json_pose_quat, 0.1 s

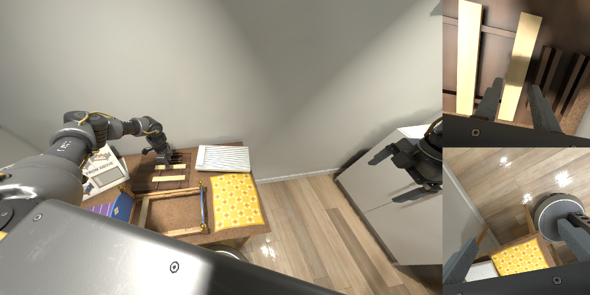R 450 -397 423, 0 0 -100, -98 -18 0, 110. L 522 456 80, 0 0 -100, 95 30 0, 37. Base. Camera 124 20 818, 62 17 -77, 26 -97 0
{"right": {"position": [0.450, -0.397, 0.423], "rotation": [0.000, -0.768, 0.640, 0.001], "gripper": 0.110}, "left": {"position": [0.522, 0.456, 0.080], "rotation": [0.000, 0.590, 0.808, 0.001], "gripper": 0.037}, "base": [0.000, 0.000, 0.000]}

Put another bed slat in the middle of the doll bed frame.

{"left": {"position": [0.522, 0.456, 0.054], "rotation": [-0.001, 0.588, 0.809, 0.003]}}
